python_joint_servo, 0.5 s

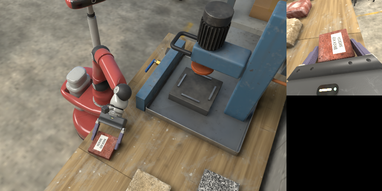R joints 27 12 -10 71 135 -58 57, 457 -448 887, 12 -86 -50, -99 -14 0, 100. Torso joints 119. Camera 821 -764 1849, -29 51 -81, 87 50 1
arm.servo_j([0.471, 0.202, -0.175, 1.241, 2.358, -1.009, 0.994])
arm.gripper.move(0.100)
torso.move(0.119)

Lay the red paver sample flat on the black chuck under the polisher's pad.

arm.servo_j([0.430, 0.211, -0.086, 1.040, 2.460, -1.092, 0.787])
arm.gripper.move(0.090)
